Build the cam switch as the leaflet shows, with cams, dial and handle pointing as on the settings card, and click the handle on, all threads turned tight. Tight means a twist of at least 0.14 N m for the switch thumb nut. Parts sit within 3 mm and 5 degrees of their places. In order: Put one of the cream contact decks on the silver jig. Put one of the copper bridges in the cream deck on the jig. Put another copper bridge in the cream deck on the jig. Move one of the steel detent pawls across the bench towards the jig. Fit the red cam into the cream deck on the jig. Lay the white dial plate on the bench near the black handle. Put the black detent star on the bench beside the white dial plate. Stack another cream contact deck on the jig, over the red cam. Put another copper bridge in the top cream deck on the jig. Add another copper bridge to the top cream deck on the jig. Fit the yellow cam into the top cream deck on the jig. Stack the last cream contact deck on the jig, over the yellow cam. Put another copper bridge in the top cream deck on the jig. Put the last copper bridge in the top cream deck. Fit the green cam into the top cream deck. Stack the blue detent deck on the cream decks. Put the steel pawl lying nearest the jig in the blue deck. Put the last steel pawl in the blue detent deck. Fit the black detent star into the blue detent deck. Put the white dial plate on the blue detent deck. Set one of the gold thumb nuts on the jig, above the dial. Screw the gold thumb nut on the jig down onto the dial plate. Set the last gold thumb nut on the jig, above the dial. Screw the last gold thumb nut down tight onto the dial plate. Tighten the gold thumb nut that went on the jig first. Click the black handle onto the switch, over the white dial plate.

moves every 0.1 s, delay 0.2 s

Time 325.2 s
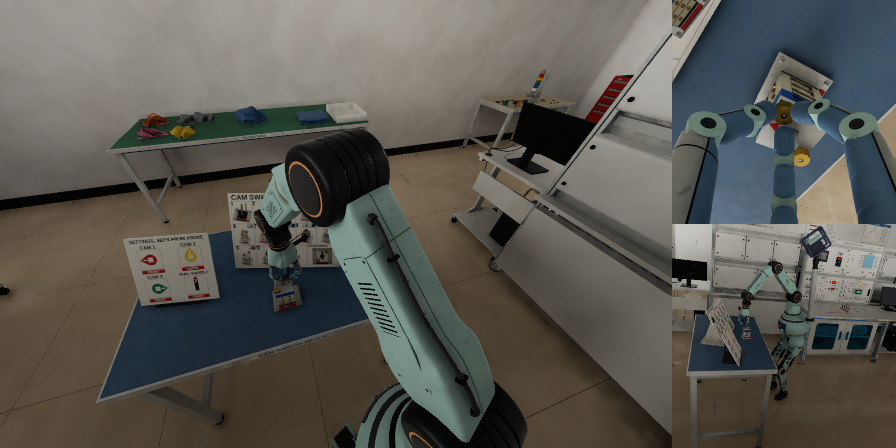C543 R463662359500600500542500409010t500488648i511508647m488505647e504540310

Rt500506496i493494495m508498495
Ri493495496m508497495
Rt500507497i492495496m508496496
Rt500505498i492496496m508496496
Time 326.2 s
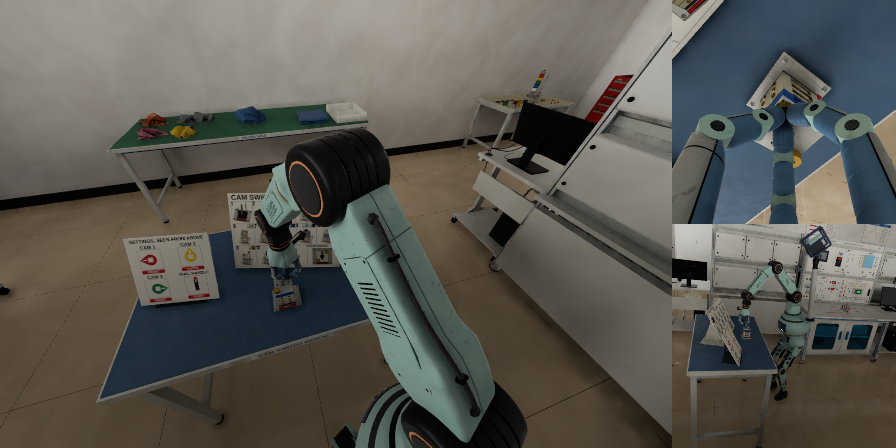C543 R463662359500600500510500400004t500492645i510505646m490505646e504539310

R500503500500561500500
R500503500500561501500
R500503500500559501500
R500503500499560500500
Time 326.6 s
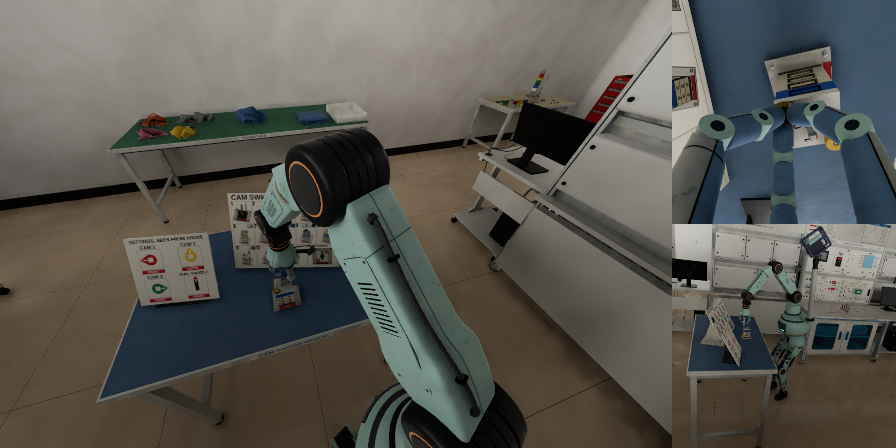C543 R463662359500600501428500430004t500492646i510505646m490505646e504539310

R500503500499561500500
R500503500500560500500
R500503500500560501500
R500503500500561501500
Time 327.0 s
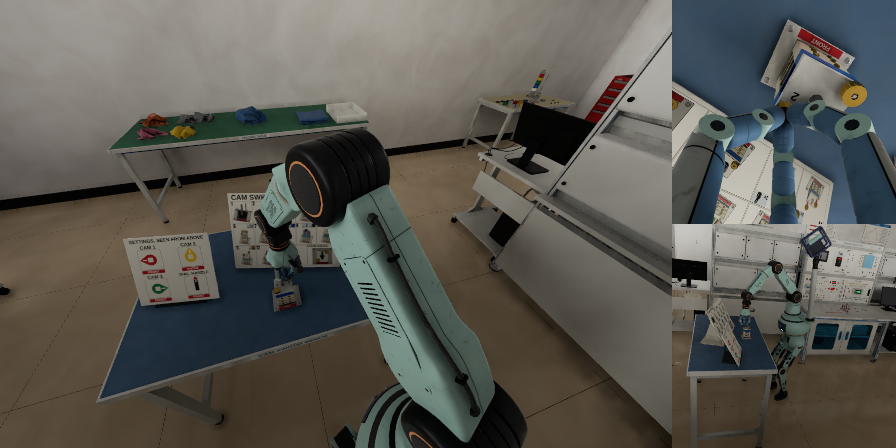C543 R463662359500600500401500511004t500492646i510505646m491505646e504540310

R500503500500560500500
R499503500500559500500
R500503500500560500500
R500503500500561501500
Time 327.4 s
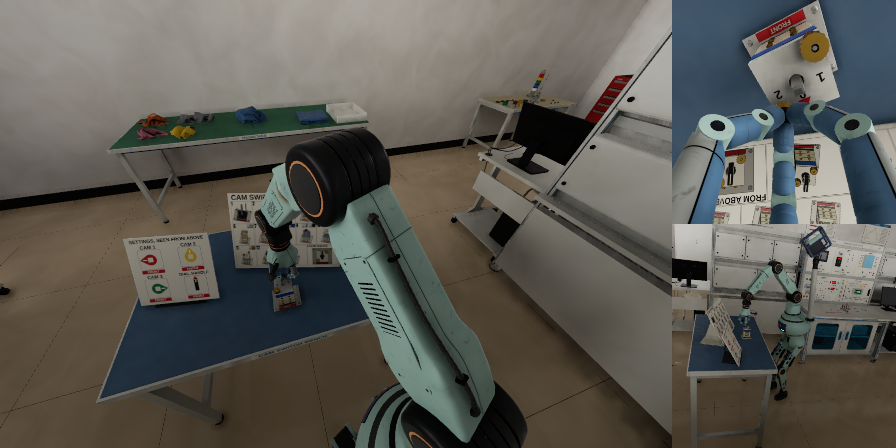C543 R463662359500600500437500578004t500492645i510505646m491505646e504540310

R500503500500561501500
R499503500500561500500
R499503500500561500500
R499503500500560501500
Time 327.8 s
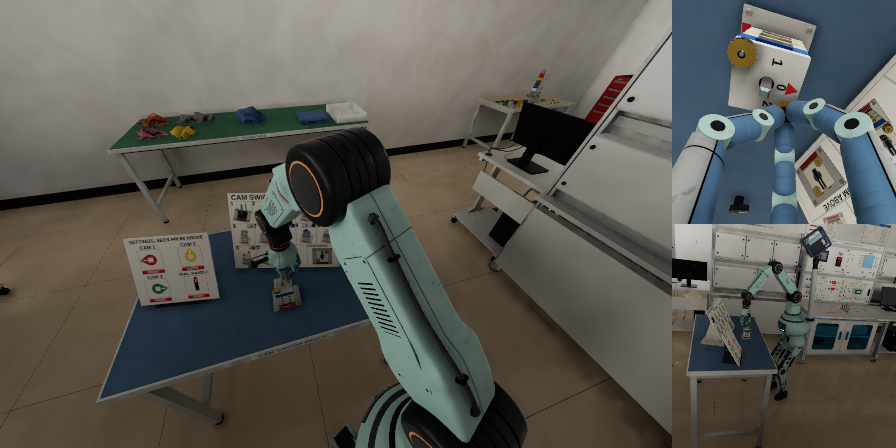C543 R463662359500600500521500598005t500492645i512503646m492506646e504540310

R499503501500561501500
R500503501500560500500
R500503501500561500500
R500503500500560500500
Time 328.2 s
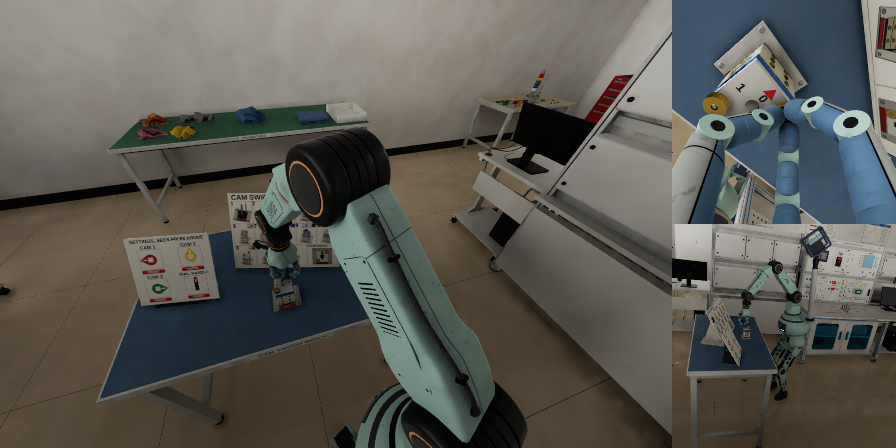C543 R463662359500600500589500545006t500492645i512501646m493510646e504540310

R500503500500561500500
R500502500500556500500t500504498i489501496m504490496
R501501500500535500500t500502499i492504498m501490498
R501498499500514500500t500495500i498508500m494493500
